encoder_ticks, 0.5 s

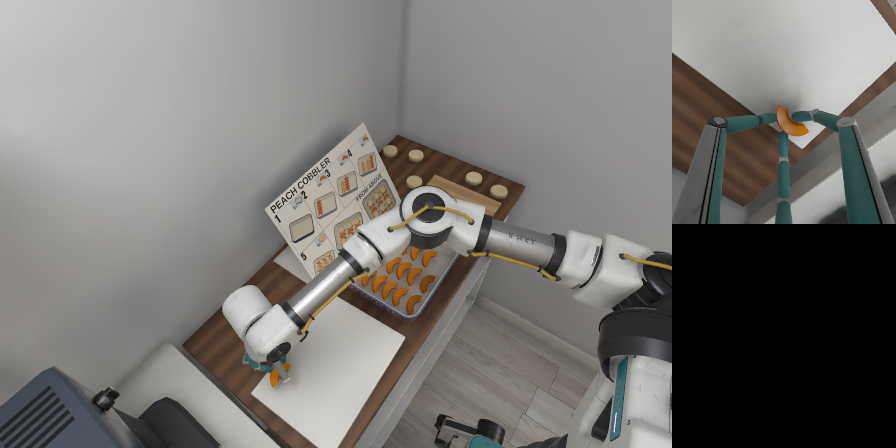R joints 99 -1 -107 69 103 -77 -26, 645 118 50, 0 0 -100, -6 100 0, 26, tips 0 -19 198, 18 10 199, -17 9 199. Torso joints 343. Base. Camera 301 316 989, 36 -53 -77, -87 -48 -7
3179,2038,829,2834,3216,1177,1750,26,0,-19,198,18,10,199,-17,9,199,343,0,0,2048

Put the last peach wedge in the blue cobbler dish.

3261,2302,823,3150,3254,1162,1788,11,0,-16,198,13,7,197,-13,9,198,343,0,0,2048
